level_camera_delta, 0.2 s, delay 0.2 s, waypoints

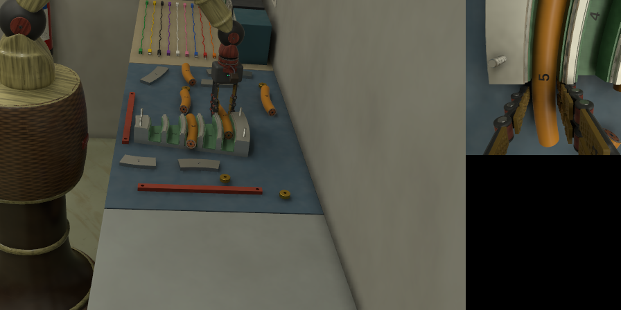R 53 898 1753, -1 100 0, -95 0 -30, 40. Base. Camera 935, 5 51 86, 100 -10 0

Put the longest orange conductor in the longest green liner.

R490493522500500500501 B500500500
